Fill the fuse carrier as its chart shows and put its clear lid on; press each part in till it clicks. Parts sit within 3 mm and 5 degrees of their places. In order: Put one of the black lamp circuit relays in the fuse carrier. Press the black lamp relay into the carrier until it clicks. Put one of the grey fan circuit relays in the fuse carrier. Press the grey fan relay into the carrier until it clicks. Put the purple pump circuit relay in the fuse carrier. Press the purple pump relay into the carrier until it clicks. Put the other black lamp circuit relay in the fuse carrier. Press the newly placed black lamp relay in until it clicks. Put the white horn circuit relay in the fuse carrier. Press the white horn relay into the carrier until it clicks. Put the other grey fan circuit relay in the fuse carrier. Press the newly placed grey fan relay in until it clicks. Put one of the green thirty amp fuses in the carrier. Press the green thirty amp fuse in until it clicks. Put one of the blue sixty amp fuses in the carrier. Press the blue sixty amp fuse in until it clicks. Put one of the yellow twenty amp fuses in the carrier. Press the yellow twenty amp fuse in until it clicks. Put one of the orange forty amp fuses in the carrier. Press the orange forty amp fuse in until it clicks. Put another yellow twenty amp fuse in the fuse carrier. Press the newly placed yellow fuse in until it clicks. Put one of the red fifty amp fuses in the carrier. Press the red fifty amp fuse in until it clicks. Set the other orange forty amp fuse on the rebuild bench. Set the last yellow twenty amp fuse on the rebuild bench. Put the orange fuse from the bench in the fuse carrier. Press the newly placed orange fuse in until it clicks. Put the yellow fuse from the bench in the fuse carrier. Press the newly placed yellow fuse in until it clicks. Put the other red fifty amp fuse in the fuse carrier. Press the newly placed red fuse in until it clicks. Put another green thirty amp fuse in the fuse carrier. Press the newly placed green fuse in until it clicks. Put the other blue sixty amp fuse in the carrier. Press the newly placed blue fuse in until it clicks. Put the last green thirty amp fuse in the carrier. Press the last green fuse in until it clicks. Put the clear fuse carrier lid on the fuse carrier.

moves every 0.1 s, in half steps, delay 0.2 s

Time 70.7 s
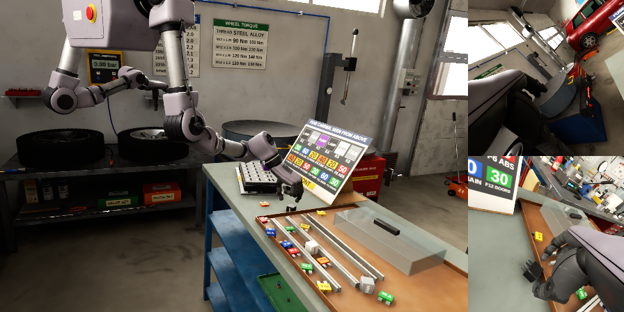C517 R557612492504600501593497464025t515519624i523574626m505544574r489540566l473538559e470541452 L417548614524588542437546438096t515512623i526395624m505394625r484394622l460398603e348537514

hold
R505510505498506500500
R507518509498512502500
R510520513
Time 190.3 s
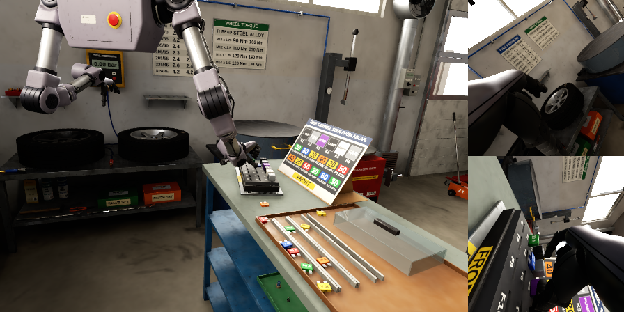C517 R533605574573565520503467594023t516520609i523573610m505544574r489540566l473538559e487528482 L344548630500588548476546415096t515512623i526395624m505394625r484394622l460398603e333537508

R498514500
R496512501
R496512503
R496512503
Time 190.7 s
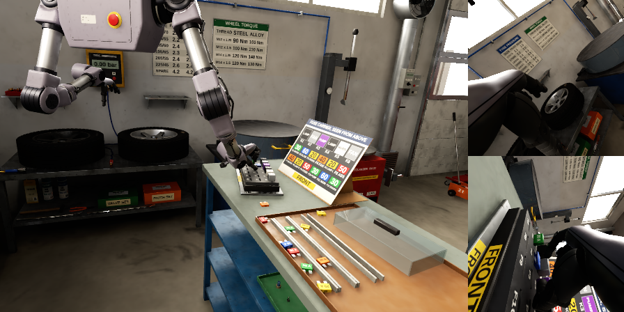C517 R532608574573565520503467594023t516520609i523573610m505544574r489540566l473538559e487529484 L344548630500588548476546415096t515512623i526395624m505394625r484394622l460398603e334537508

R498508500
R499504494
hold
R502502498
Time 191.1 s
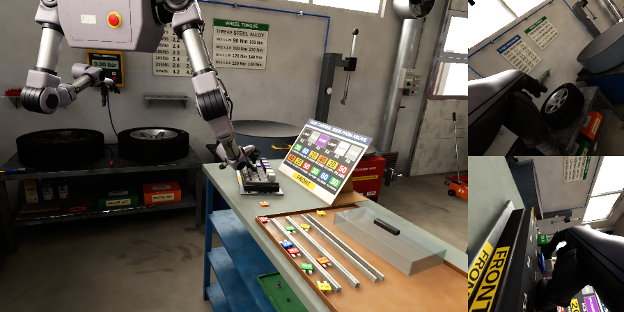C517 R532610575573565520503467594023t515520609i523573610m505544574r489540566l473538559e486530485 L344548630500588548476546415096t515512623i526395624m505394625r484394622l460398603e334537509

hold
hold
R500500500
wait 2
R502480502t501497500i500501500
R506460501t501497499
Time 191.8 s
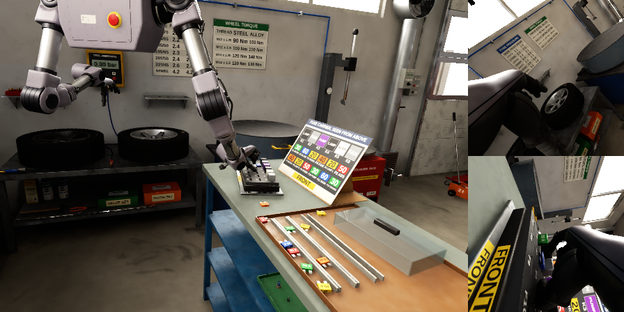C517 R532610574573565520503467594023t515521609i523573610m505544574r489540566l473538559e486530485 L344548630500588548476546415096t515512623i526395624m505394625r484394622l460398603e333537508

R506444501
R504446499t499500500
R504458501500506500500
R508474503496512501500
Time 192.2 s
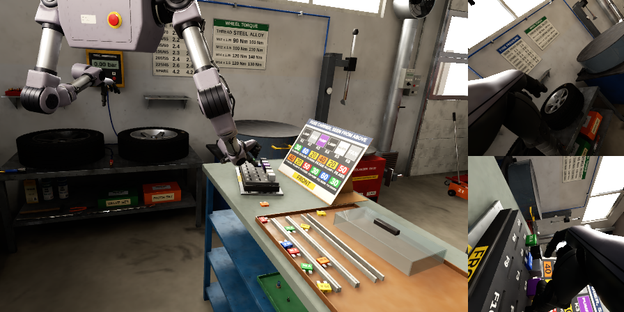C517 R533602574573565520503467594026t516518608i523573610m505544574r489540566l473538559e488527481 L344548630500588548476546415096t515512623i526395624m505394625r484394622l460398603e333537509

R511482504492518503500t500501500
R513480504490520503500
R517478506491522505500
R517476506489522508500
